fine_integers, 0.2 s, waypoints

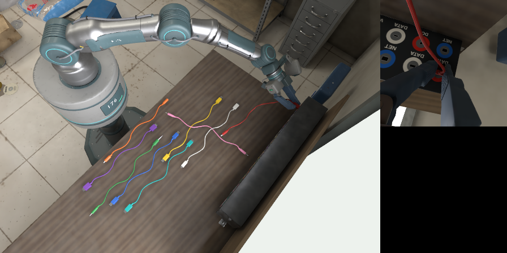R 865 347 101, 83 -17 -53, 20 98 0, 15. Base. Camera 726 -320 1067, -18 34 -92, 87 50 1
86483,34680,10133,2157,21179,-1225,1471,0,0,0

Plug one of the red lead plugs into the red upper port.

88105,34273,10292,2050,21035,-1142,44,0,0,0
